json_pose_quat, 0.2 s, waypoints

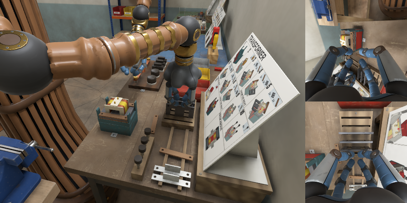R 699 26 128, -1 17 -98, 76 -64 -12, 21, tips 0 -20 179, 20 0 179, 0 20 179, -20 0 179. L 447 102 185, 6 -71 -71, -75 44 -50, 35, tips 0 27 179, 28 0 179, 0 -28 179, -27 0 179. Base. Camera 788 -573 542, -27 77 -58, 95 32 0
{"right": {"position": [0.699, 0.026, 0.128], "rotation": [0.082, -0.904, -0.419, -0.031], "gripper": 0.021, "thumb": [0.000, -0.020, 0.179], "index": [0.020, 0.000, 0.179], "middle": [0.000, 0.020, 0.179], "ring": [-0.020, 0.000, 0.179]}, "left": {"position": [0.447, 0.102, 0.185], "rotation": [0.133, 0.390, -0.837, 0.360], "gripper": 0.035, "thumb": [0.000, 0.027, 0.179], "index": [0.028, 0.000, 0.179], "middle": [0.000, -0.028, 0.179], "ring": [-0.027, 0.000, 0.179]}, "base": [0.000, 0.000, 0.000]}

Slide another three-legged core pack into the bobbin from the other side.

{"right": {"position": [0.699, 0.039, 0.113], "rotation": [0.081, -0.904, -0.419, -0.032], "gripper": 0.022, "thumb": [0.000, -0.021, 0.179], "middle": [0.000, 0.021, 0.179], "ring": [-0.019, 0.000, 0.179]}, "left": {"position": [0.447, 0.103, 0.185], "thumb": [0.000, 0.027, 0.178]}}
